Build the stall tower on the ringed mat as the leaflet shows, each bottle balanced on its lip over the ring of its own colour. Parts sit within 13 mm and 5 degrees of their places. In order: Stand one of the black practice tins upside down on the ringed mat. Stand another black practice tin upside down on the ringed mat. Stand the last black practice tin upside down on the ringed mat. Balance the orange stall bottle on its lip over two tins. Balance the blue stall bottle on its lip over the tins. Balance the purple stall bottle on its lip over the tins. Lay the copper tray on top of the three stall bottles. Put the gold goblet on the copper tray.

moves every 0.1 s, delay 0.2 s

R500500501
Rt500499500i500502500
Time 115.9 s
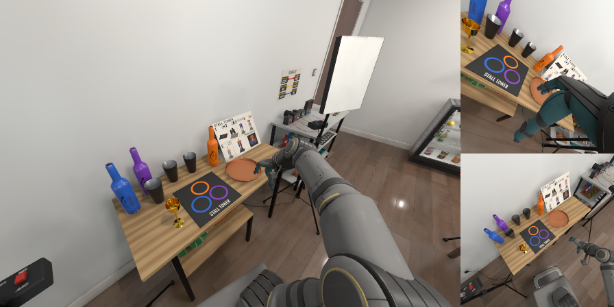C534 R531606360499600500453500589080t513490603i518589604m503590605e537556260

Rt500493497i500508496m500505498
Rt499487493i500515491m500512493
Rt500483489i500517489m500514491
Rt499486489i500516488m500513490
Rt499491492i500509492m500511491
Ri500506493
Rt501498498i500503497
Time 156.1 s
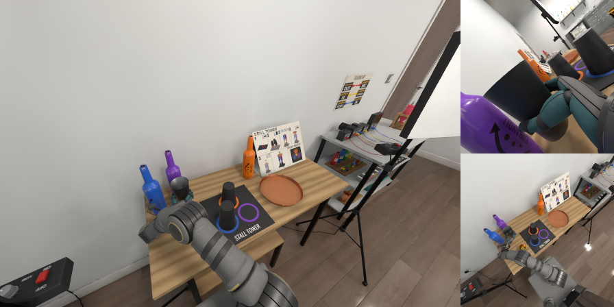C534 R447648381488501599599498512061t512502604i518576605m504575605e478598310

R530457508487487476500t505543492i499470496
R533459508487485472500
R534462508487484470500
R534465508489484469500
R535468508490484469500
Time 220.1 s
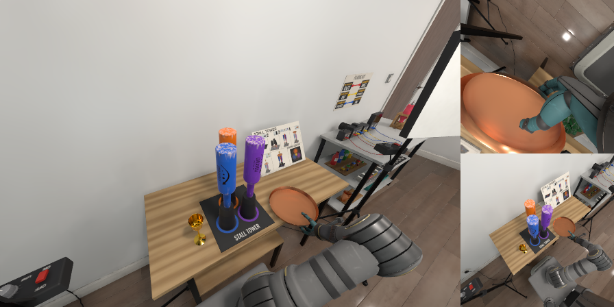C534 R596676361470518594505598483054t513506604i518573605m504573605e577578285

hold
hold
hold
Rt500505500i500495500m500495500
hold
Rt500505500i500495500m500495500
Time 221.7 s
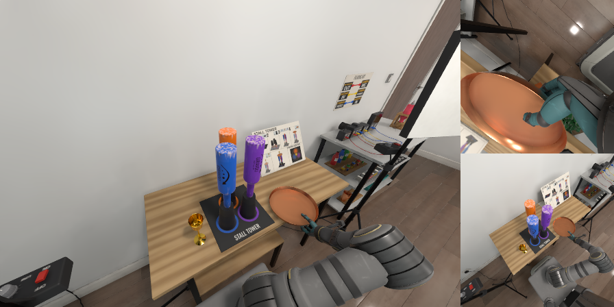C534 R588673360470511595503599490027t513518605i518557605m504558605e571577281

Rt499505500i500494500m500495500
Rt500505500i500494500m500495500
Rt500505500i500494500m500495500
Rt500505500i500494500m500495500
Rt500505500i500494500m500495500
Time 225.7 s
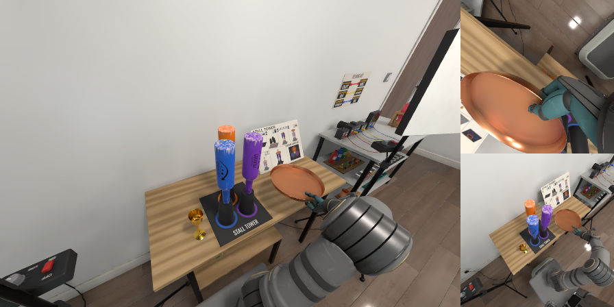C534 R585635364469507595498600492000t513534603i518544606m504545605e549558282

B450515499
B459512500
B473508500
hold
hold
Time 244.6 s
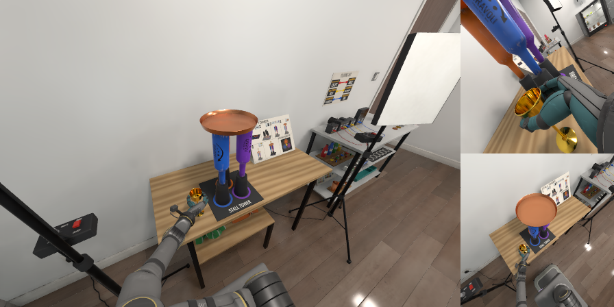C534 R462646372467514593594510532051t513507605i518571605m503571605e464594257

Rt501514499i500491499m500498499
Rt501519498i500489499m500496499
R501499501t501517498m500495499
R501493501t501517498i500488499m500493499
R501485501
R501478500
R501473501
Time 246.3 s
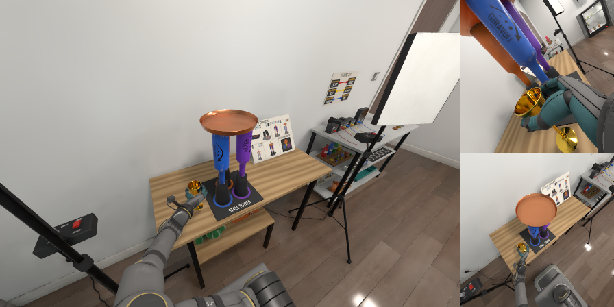C534 R462633372467514593594510532047t512509605i518569605m503570605e470584256

R501442500
R501433499501500501500
R501427499501500501500
R501425499502500502500t503517498
R501424499
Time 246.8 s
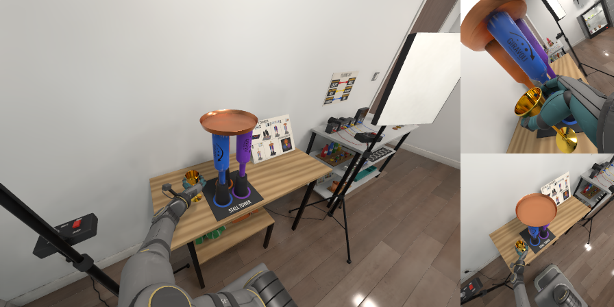C534 R462615371467514593594511532047t512509605i518569605m503569605e480572255

R501424499502501502500
R502423499e532485503
R503423500502501502500e525489503
R504423500e520492504
R506424502e518492507
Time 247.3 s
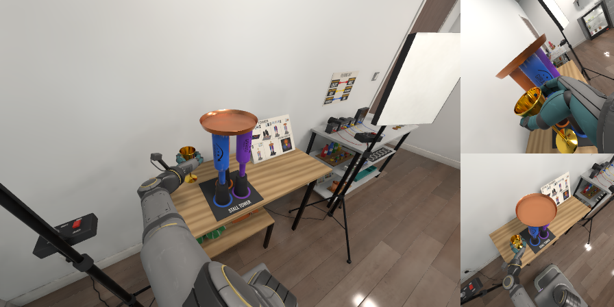C534 R462583370467512594594513532047t514509605i518569605m503569605e498561257

R509424504501500501500e515493512
R513425508t500517498e514493517
R518427512500499501500e514493522
R527433519499499501500
R536440527498499500500
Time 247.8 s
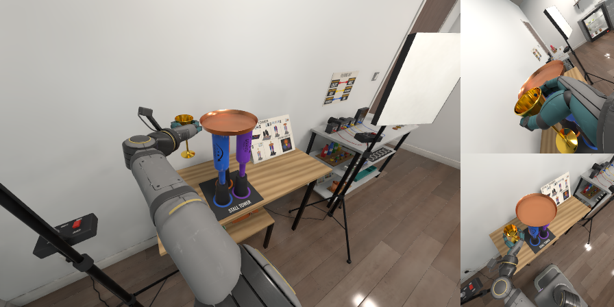C534 R464552371467511594594514532047t514509605i518569605m503569605e506557261

R545453536498500499500
R551465542499501498500
R553480546499502497500
R552492547500504497500
R547502545500504497500
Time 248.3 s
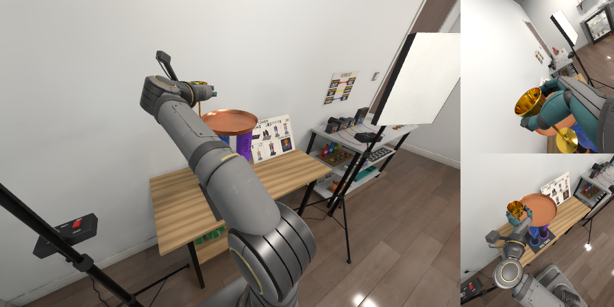C534 R478528382466514593594514532047t513509605i518569605m503569605e515555276

R539507541501504497500
R530509536501503498500
R521510531501503498500
R514510524
R508508518
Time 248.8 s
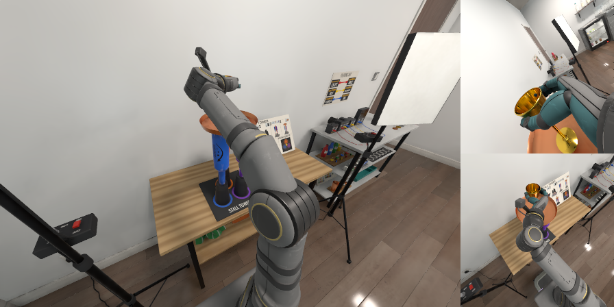C534 R497528400471516595596510527047t513509605i518569605m503569605e523557289

R504505510
R501502505
hold
hold
R500504500
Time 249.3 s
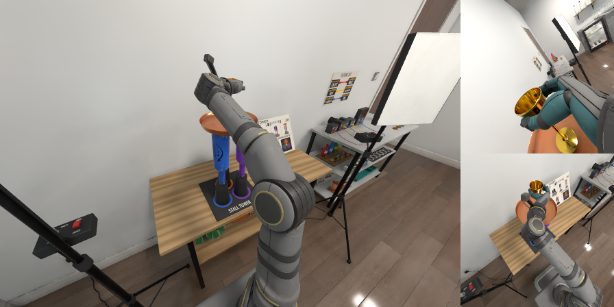C534 R501531407473516595596509526047t513509605i518569605m503569605e525558295

R499509501
R499512501
R499513501499500499500e503499495
R500512500e503499496
R500509500
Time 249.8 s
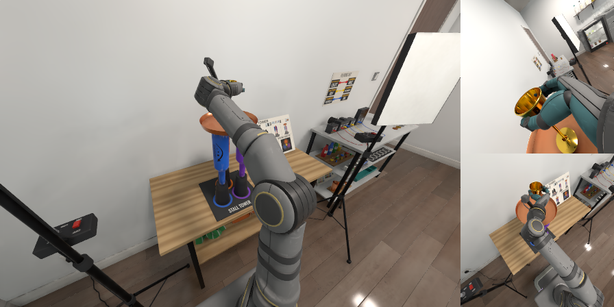C534 R501534407473516595596509526047t513509605i518569605m503569605e525558293

hold
hold
hold
hold
Rt501509500i499494500m500497500
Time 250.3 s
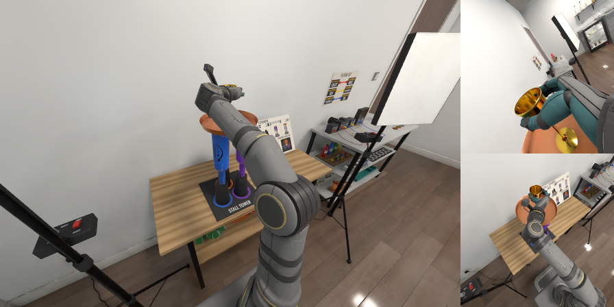C534 R501537407473517595596508526047t513509605i518569605m503569605e525558292

Rt501500500i500499500m500499500
Rt500499500i500501500m500501500
Rt500499500i500502500m500502500
Rt500499500i500502500m500503500
Rt500498500i500503500m500503500
Rt500492500i500508500m500508500
Rt500488500i500513500m500513500
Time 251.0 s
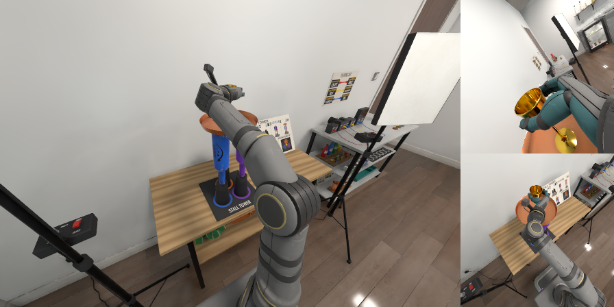C534 R501537407473517595596508526053t513506605i518572605m503572605e525558292

Rt500485498i500514499m500515500
Ri500509499
Ri500504499
hold
hold
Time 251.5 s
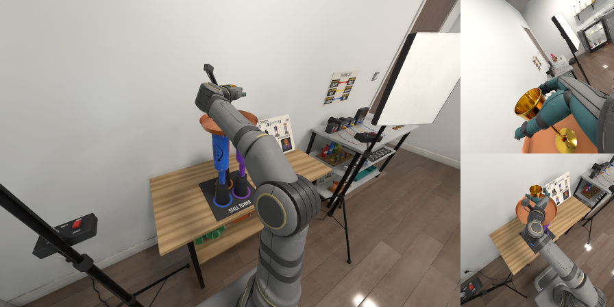C534 R501537407473517595596508526080t513491604i518588605m503588605e525558292

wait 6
R501500499
R503498491
R505496481
R507496470
R508496463
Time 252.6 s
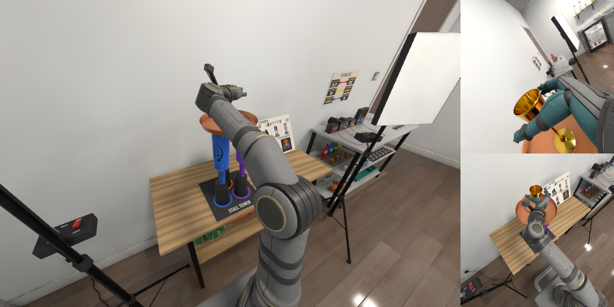C534 R501537405473516595596508526080t513489603i518589604m503589605e525557291

R508495455499500499500
R508492449
R508489447500500501500
R508489450e497508455
R506492457e507506464
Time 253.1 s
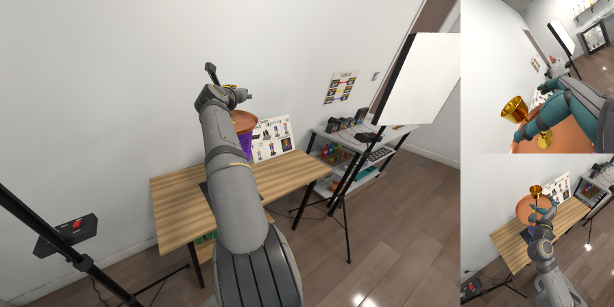C534 R504534388473517595596507526080t513489603i518589604m503589605e508556268

R503494465e512505471
R502496473e510504478
R501497480e508504484
R501498488
R500499495
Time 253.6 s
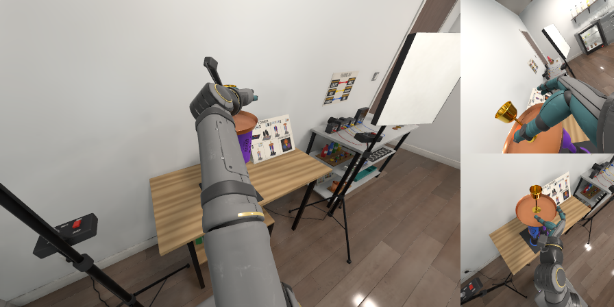C534 R506531371473516595596509526080t513489603i518589604m503589605e509559252

hold
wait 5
R500501502
hold
hold
hold
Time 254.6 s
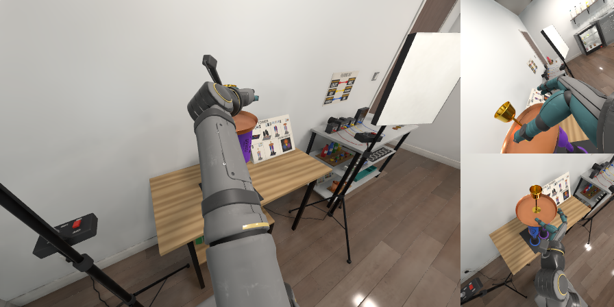C534 R506530369473516595596509526080t513489603i518589604m503589605e510559250

hold
hold
hold
hold
hold
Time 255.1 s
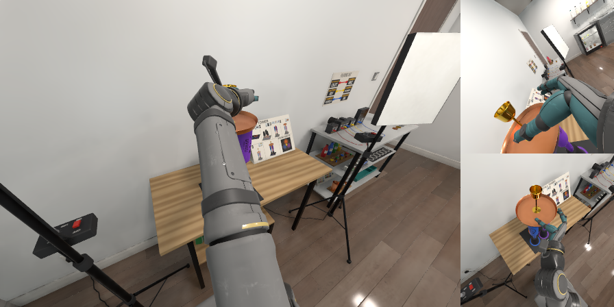C534 R506531369473516595596509526080t513489603i518589604m503589605e510559250

hold
hold
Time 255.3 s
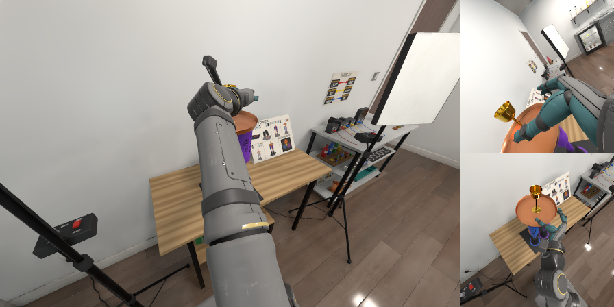C534 R506531369473516595596509526080t513489603i518589604m503589605e510559250

hold
hold
hold
hold
hold
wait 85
done
